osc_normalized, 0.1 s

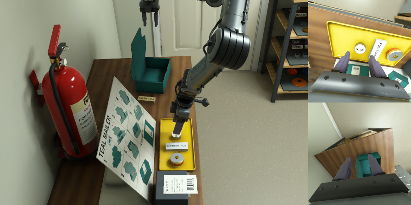R 450 -237 220, 0 6 -100, -100 1 0, 50. L 239 361 73, 24 4 -97, -15 99 0, 57. Base. Camera 99 1301 1025, 18 -74 -65, -98 -18 -7

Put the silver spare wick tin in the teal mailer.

[0.000, 0.000, 0.000, 0.000, 0.000, 0.000, -0.07, -0.001, 0.001, -0.088, 0.000, 0.000, 0.000, -0.16, 0.000, 0.000, 0.000]
